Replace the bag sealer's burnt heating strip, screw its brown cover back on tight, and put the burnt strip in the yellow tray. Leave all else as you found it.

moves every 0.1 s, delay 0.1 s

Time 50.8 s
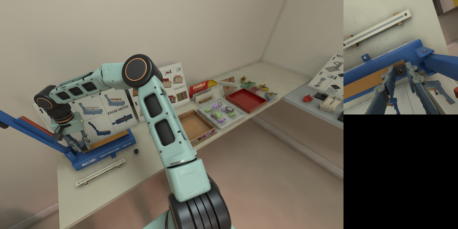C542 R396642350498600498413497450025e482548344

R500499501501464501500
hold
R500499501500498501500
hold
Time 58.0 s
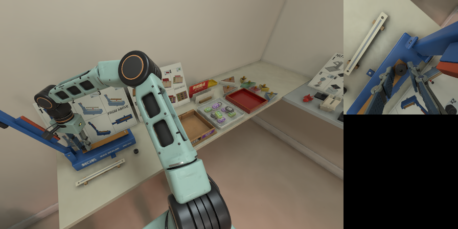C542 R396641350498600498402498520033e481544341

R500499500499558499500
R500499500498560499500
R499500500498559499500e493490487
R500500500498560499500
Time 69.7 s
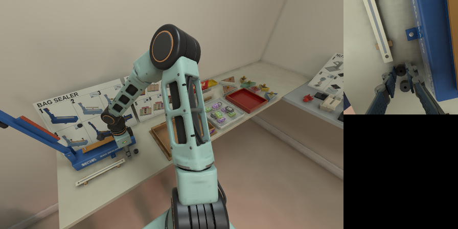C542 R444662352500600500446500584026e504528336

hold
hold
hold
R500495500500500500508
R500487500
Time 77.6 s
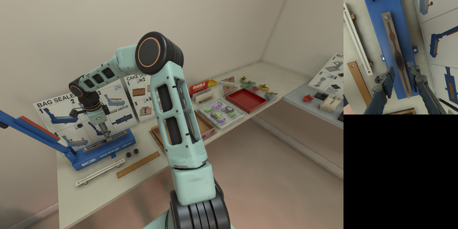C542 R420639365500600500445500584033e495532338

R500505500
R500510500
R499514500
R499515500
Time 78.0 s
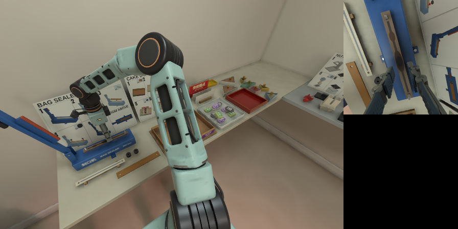C542 R420641365500600500445500584033e494533338

R500510500
R500504500500500500467
hold
hold
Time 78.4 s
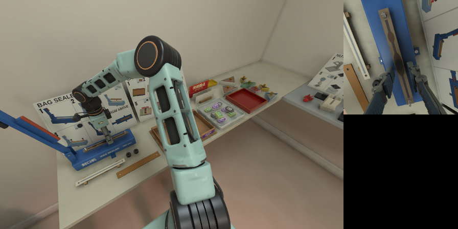C542 R420645365500600500445500584032e493535339

hold
hold
hold
hold
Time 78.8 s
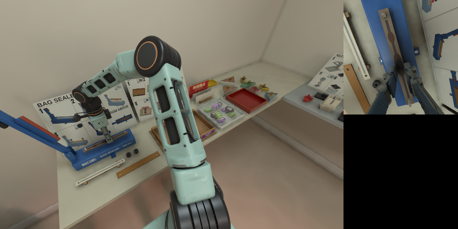C542 R420645365500600500445500584019e493535339

hold
R500496500
R500490500
R500481500
R501474496
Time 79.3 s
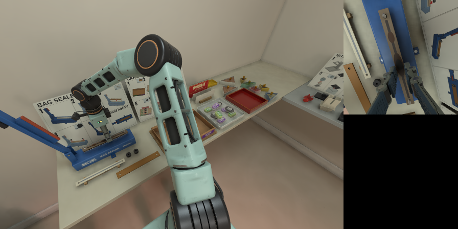C542 R420641365500600500445500584019e494533338

R504473480
R507479463e512478481
R509492452
R510503446
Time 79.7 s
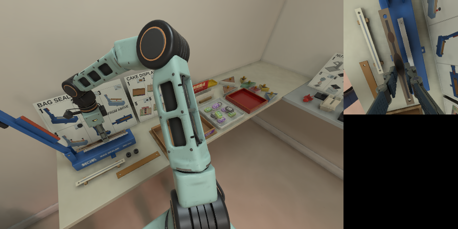C542 R422633355500600501446499584019e497526332

R511508443
R511508443
R511508443
R510511445
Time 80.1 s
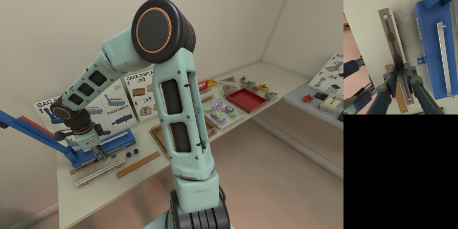C542 R427636327500600501446499584019e499515318

R509522452
R507533462
R504542478
R501544492499500501500e475519518
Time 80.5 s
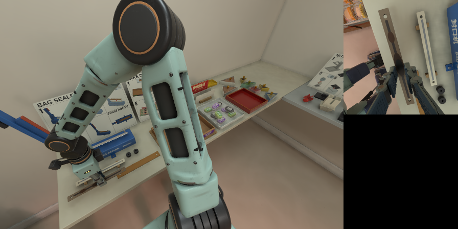C542 R430647311501600501446500584019e494515315

R500538498
R500529500
R500518500
R500508500
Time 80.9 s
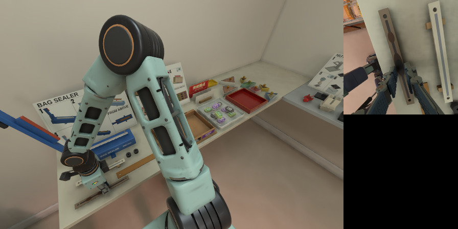C542 R430662310500600500446500584019e484522321

R501502500
hold
hold
R500502500500500500510
hold
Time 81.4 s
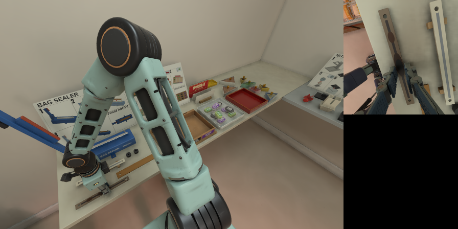C542 R430663310500600500446500584019e483523322

hold
hold
R500497500500500500503
R500489500
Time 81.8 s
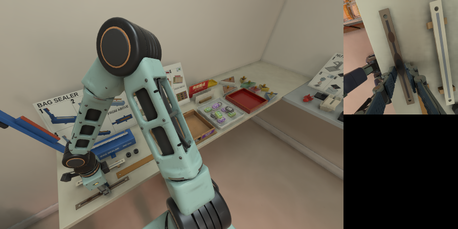C542 R430663310500600500446500584028e482523322

R498478505
R495471515
R489475527
R483485539
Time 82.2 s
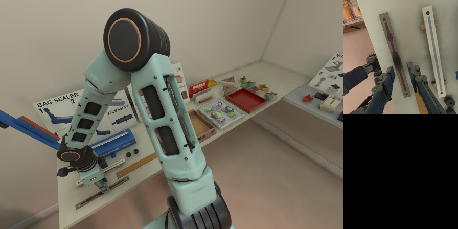C542 R429653314500600500446499584032e490520321

R482496542
R485502537
R489505524
R495507510
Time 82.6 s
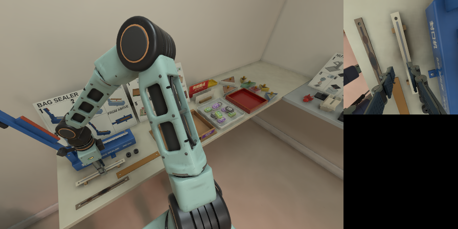C542 R422652329500600499446501584032e489524327

R499507502
R500503500
hold
hold
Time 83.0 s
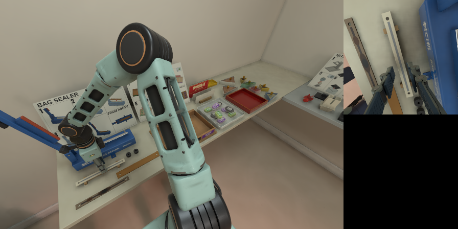C542 R421654331500600500446500584032e488526329

R500506500e498504504
R500512500e496508507
R499516500
R499515500
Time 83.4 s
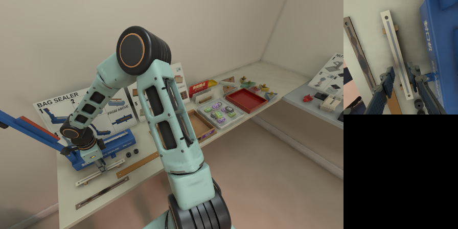C542 R421657331500600500446500584032e487528330

R499510500
R500504500500500500468
hold
hold
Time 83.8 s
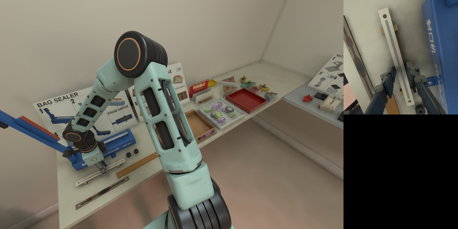C542 R421661332500600500446500584020e485530332

hold
hold
hold
hold
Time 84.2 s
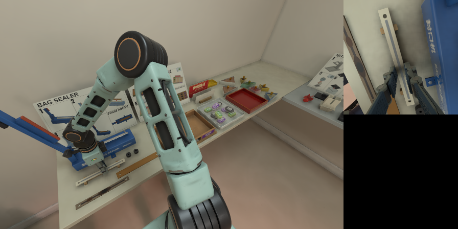C542 R421661332500600500446500584019e485530332

hold
R500495500
R500489500
R500479500
R500471502
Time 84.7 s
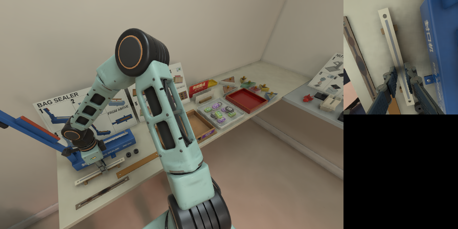C542 R421657332500600500446500584019e486529331

R500464512
R500461524
R499468539
R498480548
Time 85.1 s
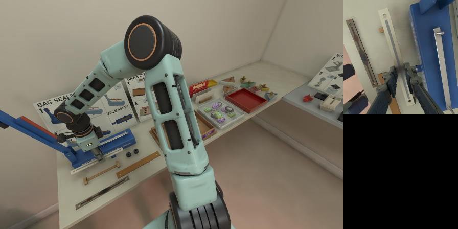C542 R421642339499600500445500584019e493524328

R498487551
R499490548e504514517
R500496540e502514515
R500502529e499512511
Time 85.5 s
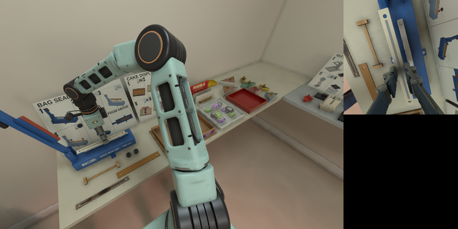C542 R420636359500600499445501584019e496528334

R499506516
R499506505
R499504500
hold
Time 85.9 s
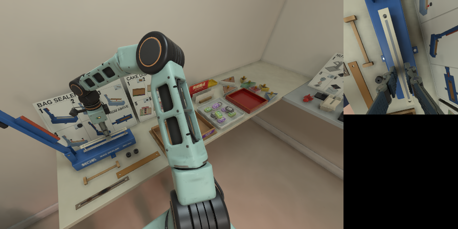C542 R420638365500600499446500584019e495532338

hold
R501500500501500499500
R500501500502500498500
R500504500
R500507500
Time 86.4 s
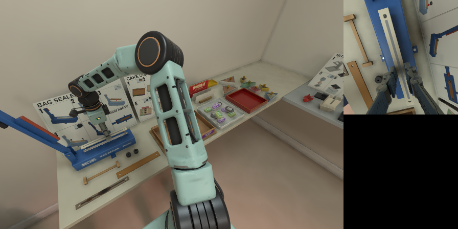C542 R420639365501600501445500584019e494532337

R500508500
R500507500
R500507500
R500507500
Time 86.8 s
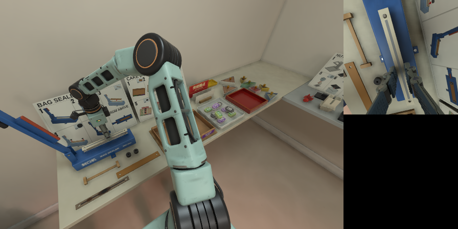C542 R420642365502600501445500584019e493533338

R500508500
R500508500
R500508500
R500507500
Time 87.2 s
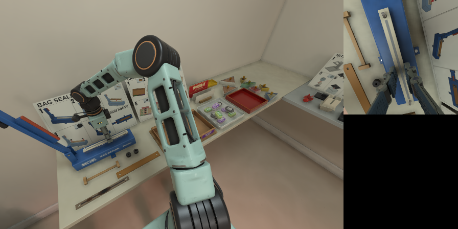C542 R420645365502600501445500584019e492534339

R500506500
hold
hold
R500505500500500499510
hold
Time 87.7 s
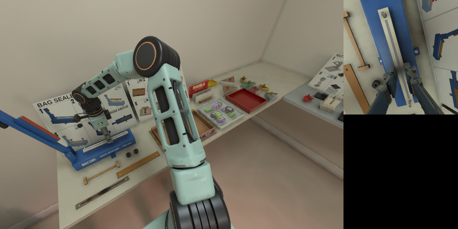C542 R419646365501600501445499584019e492535339

hold
hold
R500495499501501500515
R500488500
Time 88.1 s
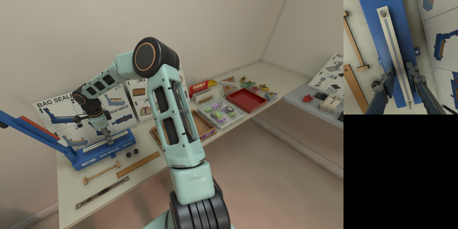C542 R420647365501600501445500584029e492535340

R505481497500500500500
R515477493
R528483486
R539493480
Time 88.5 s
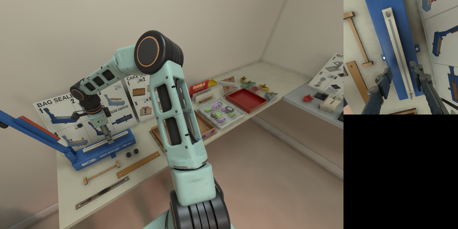C542 R424639363501600502446499584044e498527334

R546502476499500500500e533478482
R548506475
R548507476
R547507476499499500500
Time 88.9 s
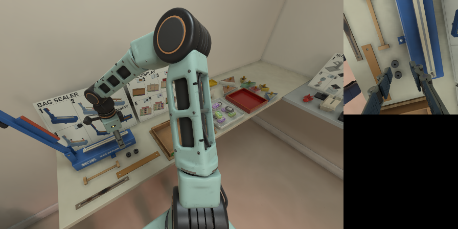C542 R441639354501600502446499584044e509520327

R545512476
R538521480499500500500
R526527487
R513528493
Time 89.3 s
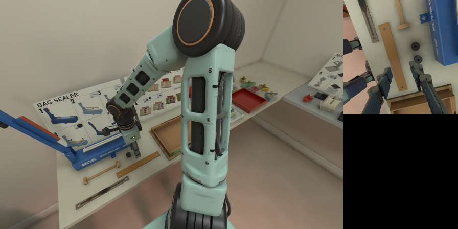C542 R460645345500600501445499584044e517513318

R503523498499500500500
R500515500
R500507501
hold
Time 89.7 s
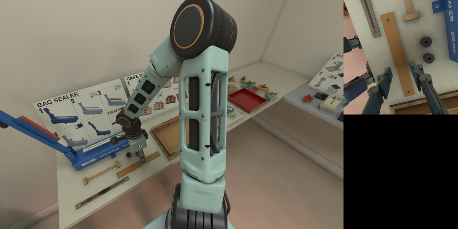C542 R463655343500600500446500584044e515516323

R500500500
hold
hold
R500506500
R500513500
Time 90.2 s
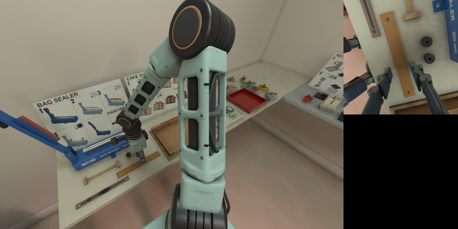C542 R463656343500600500445500584044e515517324

R500517501
R500516501
R500511500
R500505500500500500460
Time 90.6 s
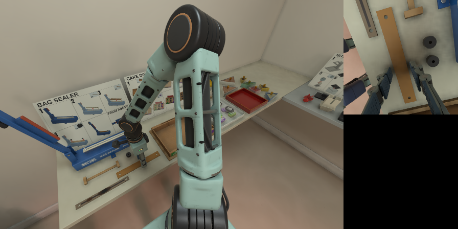C542 R464662343500600500445500584044e512520327

R500501500500500500460
R500501500500500500460
R499501501501500500461
hold
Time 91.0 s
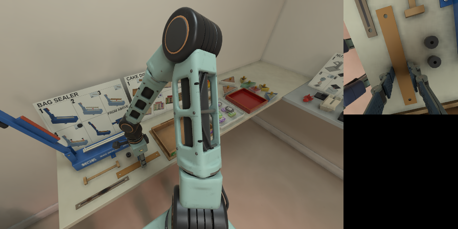C542 R463663343500600500446500584032e511520328

hold
hold
hold
R500496500
R500489500
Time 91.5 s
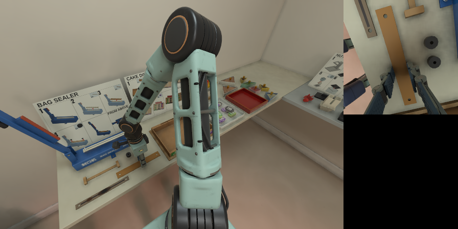C542 R463663343500600500446500584031e511520328

R500478500e514490488
R498468501
R490460505
R479458511
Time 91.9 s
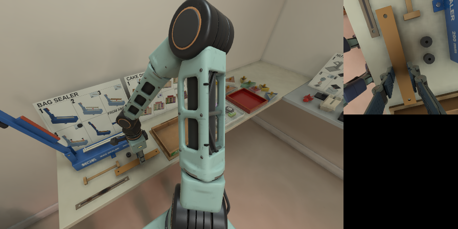C542 R463654343500600501446499584031e516516322

R465467518499500500500
R454480524
R448488527
R447490527500499501500
